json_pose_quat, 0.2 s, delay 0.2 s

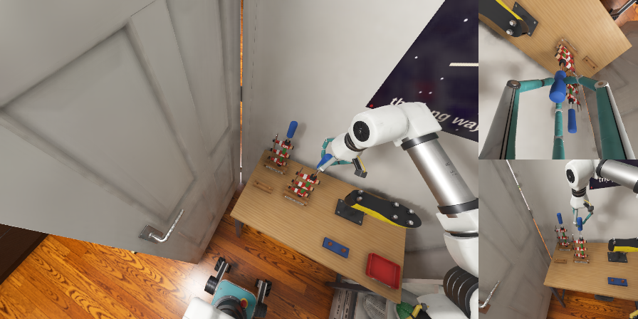R 658 -124 375, 24 5 -97, -12 99 3, 24, tips 0 -15 199, 16 10 199, -18 11 199. Base. Camera 213 21 985, 46 21 -86, 40 -91 -1
{"arm": {"position": [0.658, -0.124, 0.375], "rotation": [0.125, -0.056, 0.990, 0.020], "gripper": 0.024, "thumb": [0.000, -0.015, 0.199], "index": [0.016, 0.010, 0.199], "middle": [-0.018, 0.011, 0.199]}, "base": [0.000, 0.000, 0.000]}

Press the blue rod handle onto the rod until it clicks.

{"arm": {"position": [0.658, -0.124, 0.356], "gripper": 0.032, "thumb": [-0.001, 0.014, 0.187], "index": [-0.023, -0.012, 0.178], "middle": [0.023, -0.014, 0.176]}}
